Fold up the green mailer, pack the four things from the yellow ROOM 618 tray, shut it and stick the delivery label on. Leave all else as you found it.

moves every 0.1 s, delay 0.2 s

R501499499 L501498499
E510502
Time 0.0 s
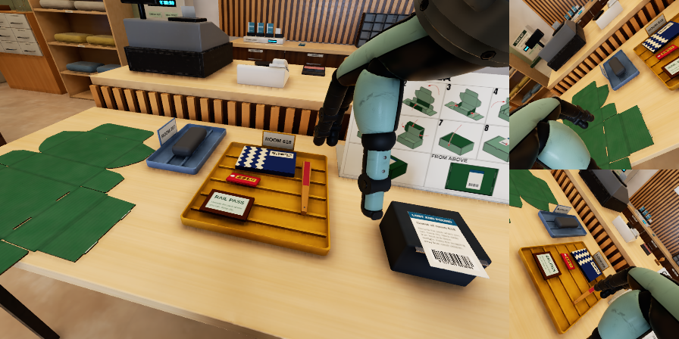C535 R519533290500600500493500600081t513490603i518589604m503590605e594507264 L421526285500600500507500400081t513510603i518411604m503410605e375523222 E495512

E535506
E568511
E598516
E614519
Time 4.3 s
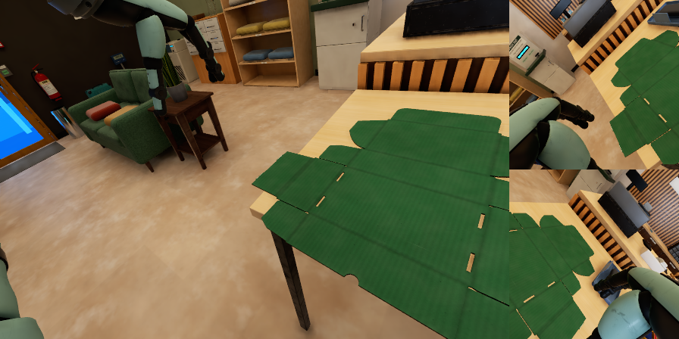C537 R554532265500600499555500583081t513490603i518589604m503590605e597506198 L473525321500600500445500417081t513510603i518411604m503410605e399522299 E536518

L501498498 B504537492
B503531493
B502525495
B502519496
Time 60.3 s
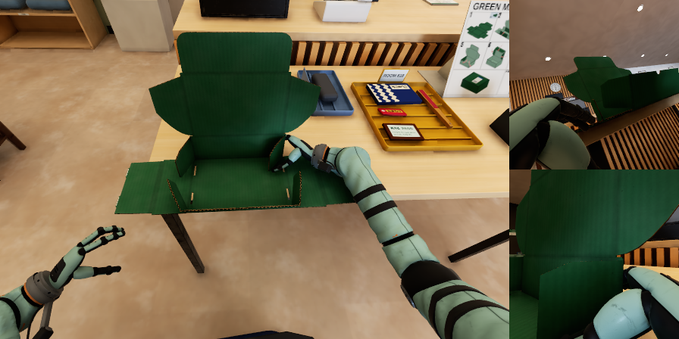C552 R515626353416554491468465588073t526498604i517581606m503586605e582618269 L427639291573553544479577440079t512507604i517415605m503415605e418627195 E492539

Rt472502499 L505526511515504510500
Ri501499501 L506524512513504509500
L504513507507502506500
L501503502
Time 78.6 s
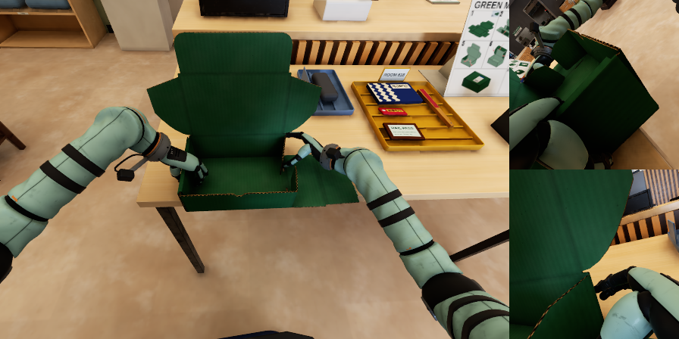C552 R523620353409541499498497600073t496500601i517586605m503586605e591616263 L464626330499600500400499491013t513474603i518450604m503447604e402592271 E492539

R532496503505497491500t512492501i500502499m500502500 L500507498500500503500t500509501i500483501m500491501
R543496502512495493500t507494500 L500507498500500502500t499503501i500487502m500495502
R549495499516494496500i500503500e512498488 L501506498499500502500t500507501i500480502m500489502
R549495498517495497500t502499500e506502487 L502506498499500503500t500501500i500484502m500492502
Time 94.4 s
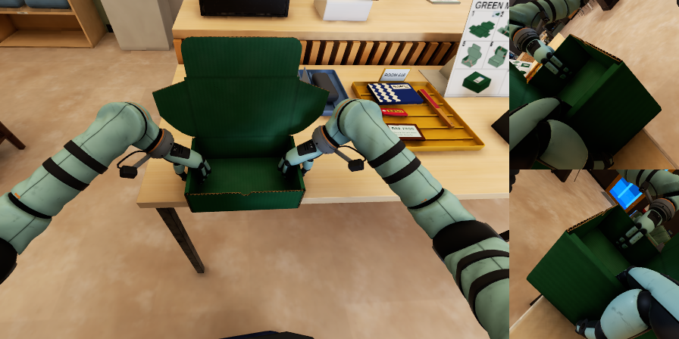C553 R528624333500600500400500498007t513530605i518549606m503550606e593600281 L467624330500600500400500491009t513472604i517450606m504449605e404591271 E492539

Rt502517493i499490495m500493497 Lt501494498i500507499m500502499
Rt502518492i499488495 Lt501487495i500512497m500505498
Rm500493497 Lt502482492i499515494m500508496
Li499513495
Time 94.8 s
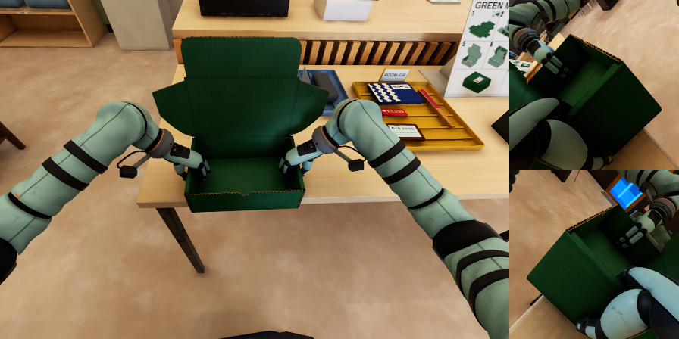C553 R528624333500600500400500498005t513532604i517548605m504549605e593600281 L467624330500600500400500491006t513469604i517451605m504450605e404591271 E492539

Lt502482493i499513495
hold
Lm501506498
hold
hold
R500498499
R500498498 L499498498
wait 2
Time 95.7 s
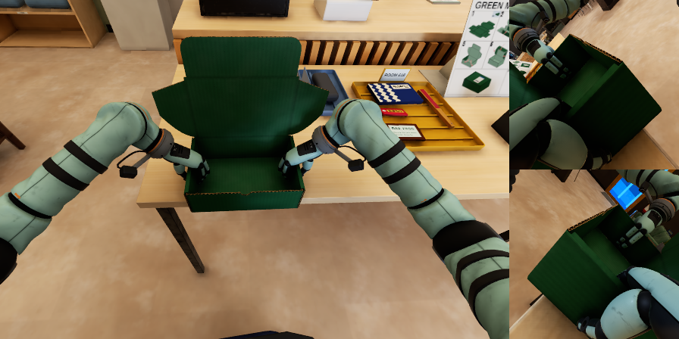C553 R528624333500600500400500498004t513532604i517548605m503549605e593600281 L467624330500600500400500491004t512469604i516453605m504451605e404591271 E492539

R501498499
hold
R500498502 L499499502
R500498507 L499499508
R499498513500501500500 L498498514500501500500
R499499518 L498498520
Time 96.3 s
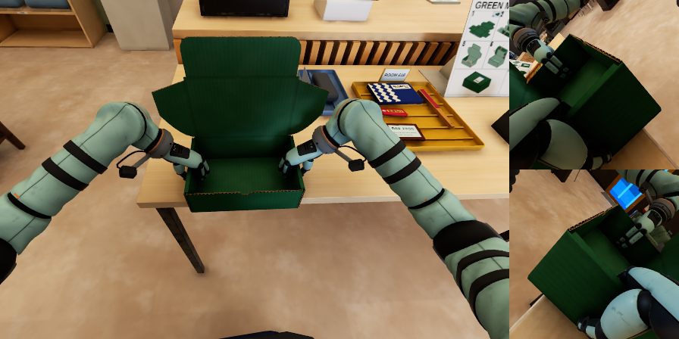C553 R528624334500600500400500498004t513532603i517549605m503549605e593600281 L466624330500600500400500491004t513469604i516452605m504451605e404591271 E492539

R499499519500501500500 L498499521
R499498517 L498499518501501500500
R499497511 L499498512
R500498504 L499498505
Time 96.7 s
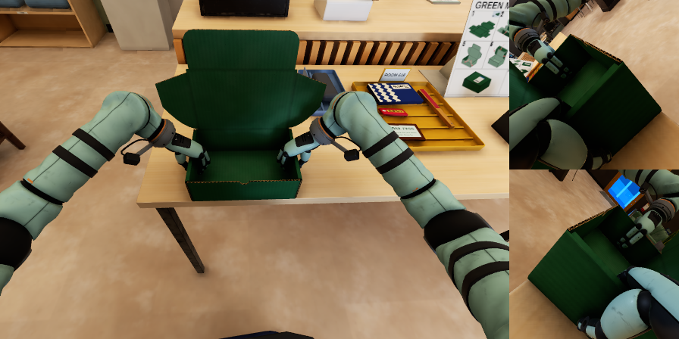C553 R527624341500600500400500499004t513532603i517549605m503549605e589598285 L466624338500600499400500492004t513469604i516452605m504451605e409589276 E492539

hold
hold
Rt502513495i500491497m500495498 Lt501487495i501510496m500505498
Rt500504499i500497499m500498499 Lt500495499i500504499m500502499
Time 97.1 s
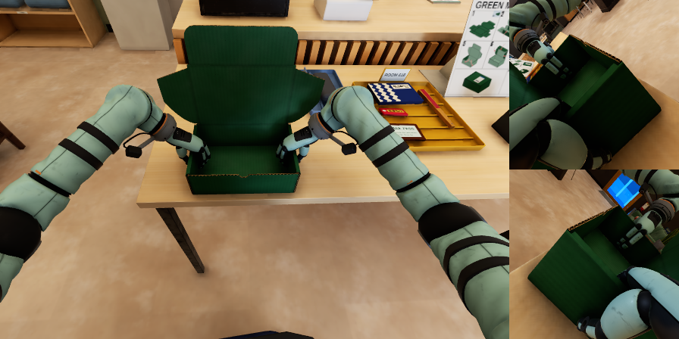C553 R527624344500600500400500499004t513532603i517549605m503549605e587597287 L466624342500600500400500493004t513469604i516452605m504451605e411587277 E492539

Rt500499500i500501500m500501500 Lt500501500i499500500m500499500
Rt500499500m500501500 Lt500501500i499499500m500499500
Rt500498500i500501500m500502500 Lt500502500i500498500m500498500
Rt500498500i500502500m500502500 Lt500502500i500498500m500498500
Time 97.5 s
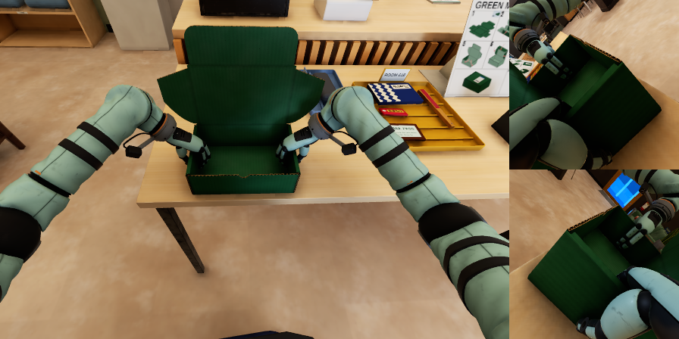C553 R527624344500600500400500499008t513530604i518551605m503551605e587597287 L466624342500600500400500493008t512471604i516450606m504449606e411587277 E492539

Rt500496500i500504500m500504500 Lt500505500i500494500m500495500
hold
Rt500497500m500502500 Lt500504500i501497499
Rt500497500
hold
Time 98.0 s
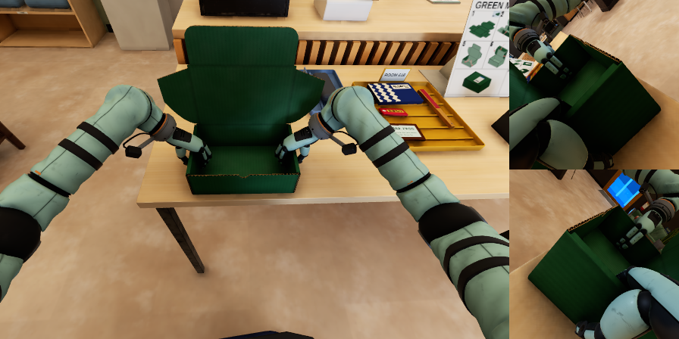C553 R527624344500600500400500499015t513527604i518554605m503555605e587597287 L465624342500600500400500493018t512475604i516445606m504445606e411587277 E492539

Rt500498501
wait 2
R499475498500503500500t500494500i500506500m500506500e501493506 L499478499499498499500t501506500i500494500m500495499
R498453497500506500500t500489500i500512500m500511500e505482510 L498459499498496498500t501512500i500488500m500489499
R495448496500510500500t500484500i500516500m500515500e506478511 L497458498496492495500t500516500i500484500m500484500
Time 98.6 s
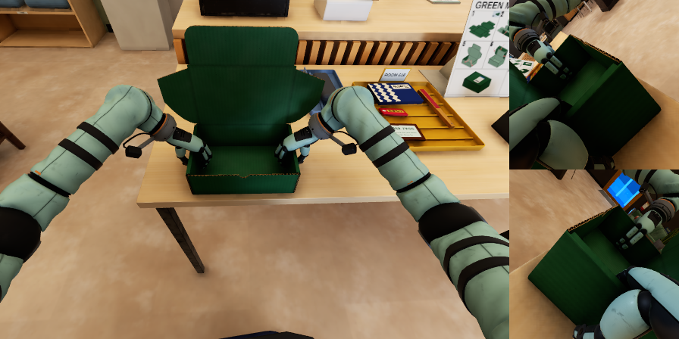C553 R527624344500600500400500499019t512524605i518555605m503555605e587597287 L465624342500600500400500493019t512476604i517445605m504444606e411587277 E492539

R491455496500515500500t500484500i500516500m500516500 L495466497493488492500t500518500i500483500m500483500
R479468497500518500500 L492473498492486491500t500518500i500483500m500483500
R466481498500519500500 L489477499493486490500t500517499i500486500m500483500
R460496499500518500500 L484481499493486490500t500512499i500491500m500487500
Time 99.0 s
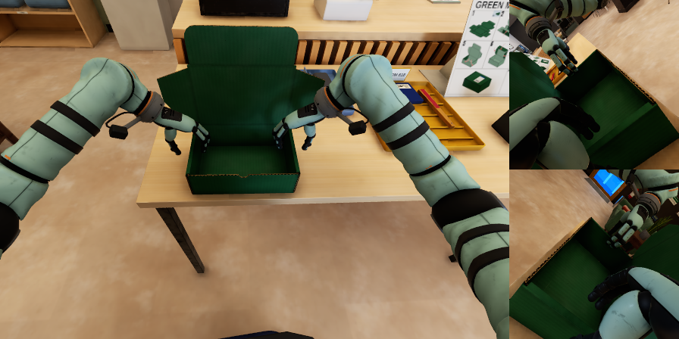C553 R525604343500600500401500515050t512509605i518571606m503571606e590589291 L464608342508600494402506480052t513492605i517428605m504428605e406581278 E492539

R459508499500518501500 L478485499492486490500t500507499i500494499m500493500
R468524500500516501500e476520498 L475488500492487490500
R480538502501513500500 L473491501493486491500
R491547501501508500500 L472493501493486491500
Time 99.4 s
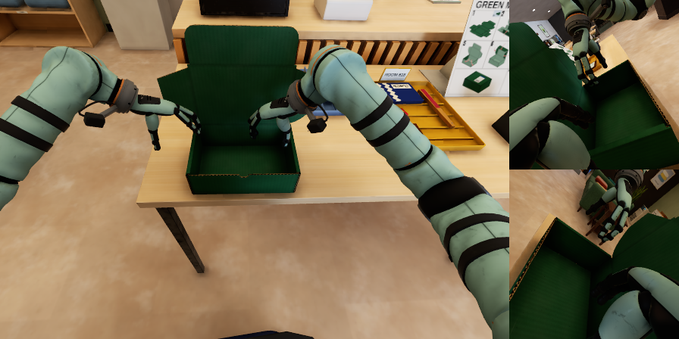C553 R509601343500600500409501542061t512503605i518576605m503577605e583588294 L458599341524596486411517458081t513510603i517413605m504411605e400580274 E492539

R498548499 L472493502492486491500
R500541498 L475494505492486491500
R501528499 L478495509493486491500
R501514499 L483495514493486491500
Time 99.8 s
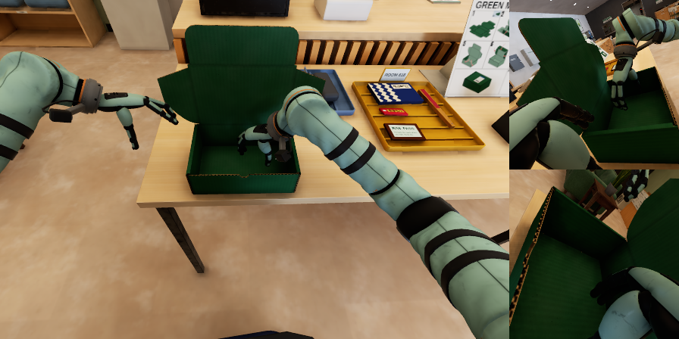C553 R504620344500600500416500554061t512503605i518576605m503577605e578599289 L446596342541589482425522438081t513511603i517411604m504410605e393580269 E492539

L487496519493486491500
Rt501500500 L491498524493486491500
Rm501500501 L493498527493486491500
L494498528493486492500
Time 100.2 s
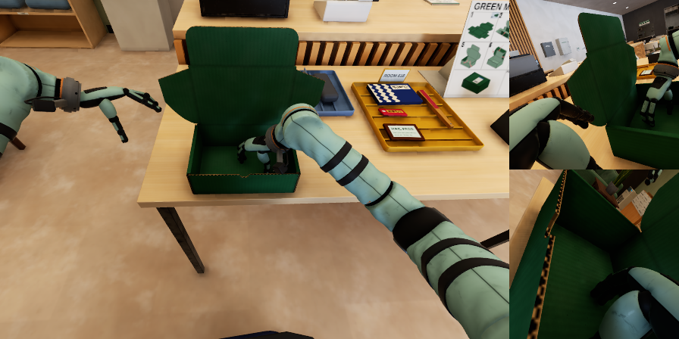C552 R503627345500600501416500554061t512503605i517577605m503576605e578602288 L438594350557580483443524421081t513511603i517411604m504410605e393580269 E492539

L494497528493486492500
L494497527493486491500
Rm501501501 L495497527493485491500
Rt502500500 L498498526493485492500
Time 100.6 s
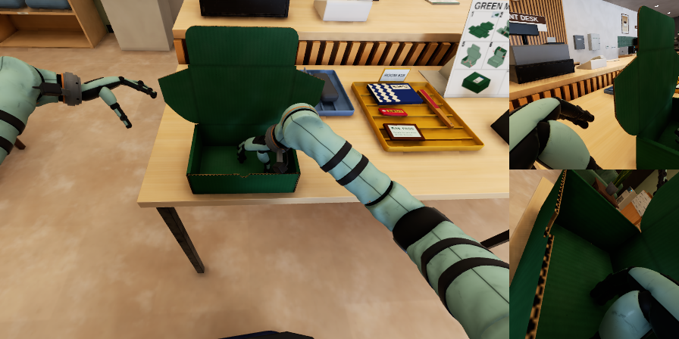C552 R503627345500600501416499554061t512502604i518576605m503576605e577602288 L435593362571570487464520409081t513511603i517411604m504410605e398578275 E492539

L502498524493485492500
L509500522493485491500
L515501520493486491500
L519501519493486492500
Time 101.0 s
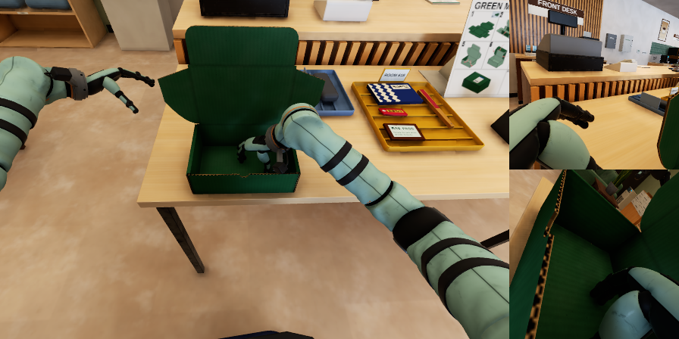C552 R503627345500600501416499554062t512502604i518576605m503576605e577602288 L434593373581558497487512402081t513511603i517411604m504410605e404575280 E492539

L524501516493486492500
Rm501502502 L533501509496491495500
L537500501
L523498490
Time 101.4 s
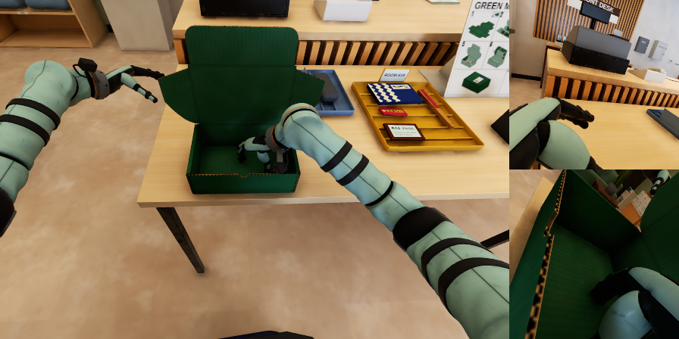C552 R503626345500600501416499554062t512502604i518576605m503576605e577602288 L444593382588546510511500401081t513511603i517411604m504410605e409578282 E492539

Rt502501500 L506498480e478507485
L501499475
L505499475500500500500
Rm500502501 L510499476
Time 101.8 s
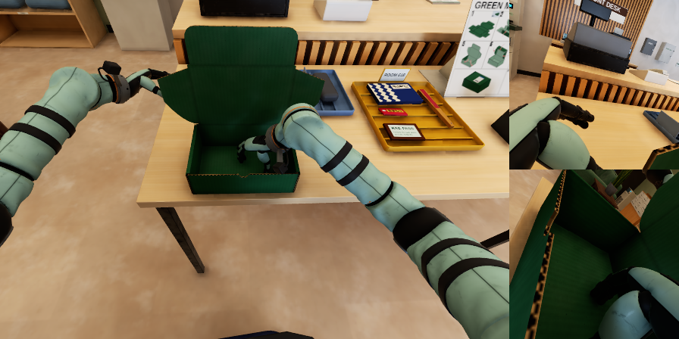C553 R503626345499600501416499554061t513502604i518577605m504576605e577602288 L451593378588546511512500401081t513511603i517411604m504410605e404580278 E492539

Rt501501501 L515499478
L520499482500500499500t501504499
Rm500503501 L523498486
L524498491500499500500t504505499
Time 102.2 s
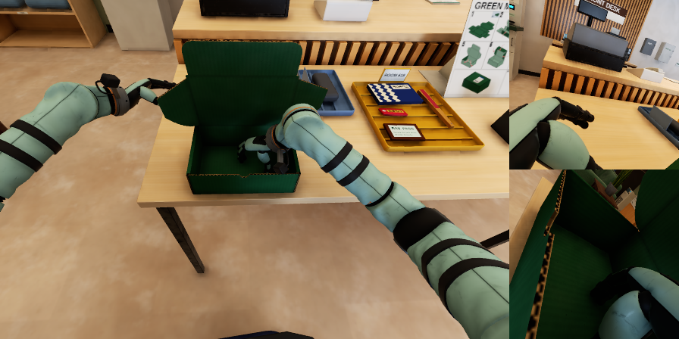C552 R503626345499600501416499554062t513502604i518577605m504576605e578602288 L455594368588546512513500401081t511507604i517411604m504410605e395582271 E492539

L523499496500498500500
L522499500499497500500t504505499
Rt502501500m500503501 L520499504499496500500
L519499507500496500500t503502499
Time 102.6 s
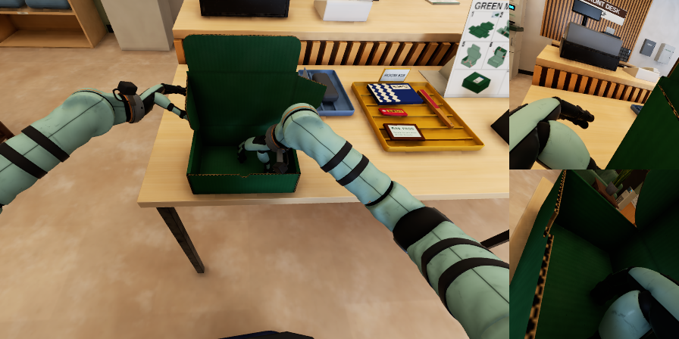C552 R503626345500600501416499554061t513502605i518577605m504576605e578602288 L465594364588545513515500401081t512510603i517411604m504410605e395581270 E492539

Rm500504501 L516499509500497501500
L510499507500498501500
L502499502t502498501
L493499496500501500500
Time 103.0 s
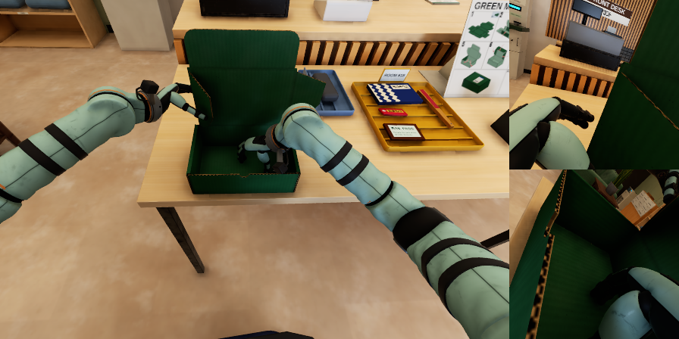C552 R503626345500600501416499554061t512502605i518577605m503576605e577602288 L472593367588545517519500402081t513514602i517411604m504410605e399581274 E492539

L483499491500503500500t502497502
L473499489500504500500t502496502
L468499489500504500500t500496502
Rt502500500 L478499493
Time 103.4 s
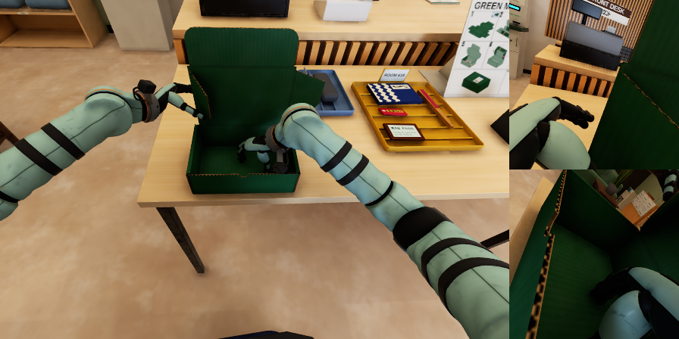C552 R503626345500600501416499553061t513503605i518577605m504577605e577602288 L469593365588546516518500402081t515514602i517411604m504410605e396580272 E492539

Lt498499500
L500500500t498500500
hold
Lt499501500
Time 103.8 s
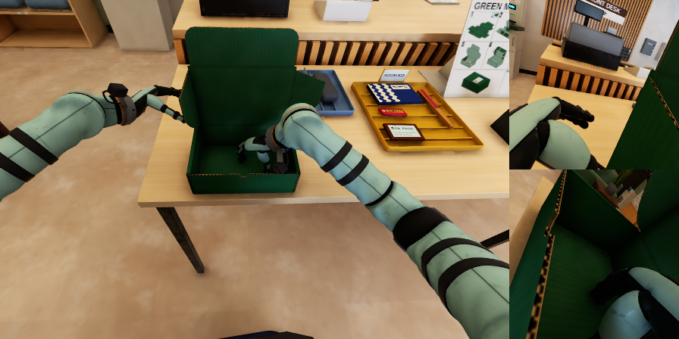C552 R503627345500600501416499553061t513502604i518577605m503576605e578602288 L460593362588546513514500401081t515510603i517411604m504410605e391580268 E492539

R501495499 L493499496501503503500
R502472499 L480498490503508508500
R503451499500500503500t500494500i500505500m500506500e503481512 L475496482505511512500t500494501i500505501m500505500
R507446496500500507500t499493500i500507500e508483509 L480495474506512513500t500489501i500511501m500511500
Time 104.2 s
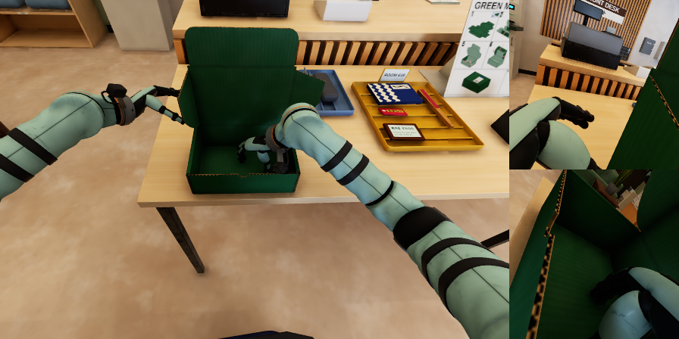C553 R503626344500600501415500553062t514502605i518577605m503578606e578601288 L458594361587547511512501401081t513510603i517411604m504410605e390580267 E492539

R514451494499500511500i500505500m500503499e515488503 L491495468506512513500t500492501i500508501m500511500
R522457495499500515500t499498500m500500499e521494495 L501497465505512513500t500494500i500504500m500504500
R530463498499501518500e525500488 L506497464505512513500t500499500i500499500
R538471500498501519500e527506482 L507497462505513513500t500490501i500505501m500502500
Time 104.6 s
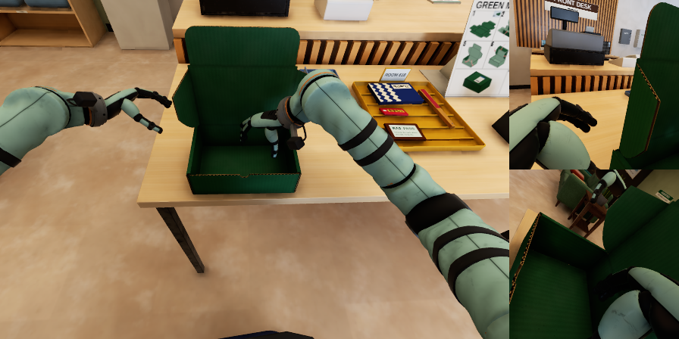C553 R508602343487599500416489554075t513496605i518583605m503584605e586594290 L450593349577564501492511401068t513501605i517421606m504421605e382576258 E492539

R544477501498500519500e525508479 L509497464505513513500t500498500i500501500m500502500
R546479502499500519500e522508479 L513497470505513513500t500493500i500503500
R546479503499501519500e518508481 L519499478505512513500t501482499i500511500m500506500
R545480504499501518500e514507484 L525501489505512513500t500503500i500500499m500501500
